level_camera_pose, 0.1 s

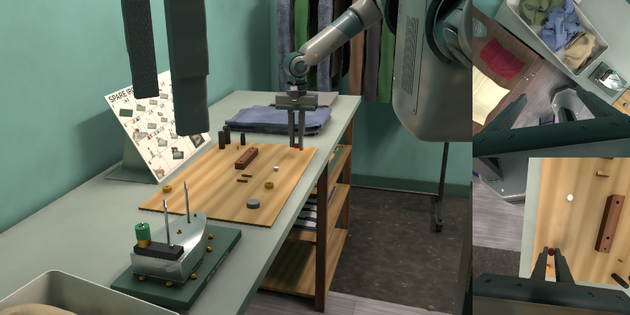R 177 513 1466, 0 100 0, -93 0 36, 17. L -66 95 401, 0 100 0, -41 0 91, 128. Base. Camera 565, -2 35 94, 100 4 0
R544628616500600500407500536017 L484524350500600500459500591128 B500500500

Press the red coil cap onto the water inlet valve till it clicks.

R537623607500600500407500536007
